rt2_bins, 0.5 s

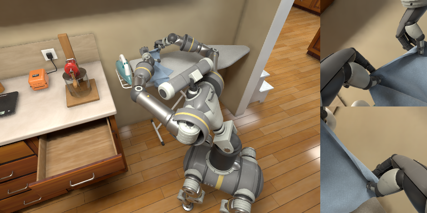R 717 -497 1009, 28 -10 -96, 90 -32 29, 0, tips 13 35 103, 18 48 106, 3 45 105, -10 41 102, -23 42 92. L 753 -368 1041, 47 -58 -67, -41 53 -74, 0, tips 12 -34 104, 14 -45 105, 6 -38 53, -9 -36 47, -18 -35 42. Camera 137 764 1768, 28 -65 -71, -92 -40 0

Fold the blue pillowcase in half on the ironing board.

0 162 115 85 133 142 129 255 128 128 128 128 128 128 128 128 128 128 128 128 128 128 128 156 114 94 121 125 132 255 128 128 128 128 128 128 128 128 128 128 128 128 128 128 128
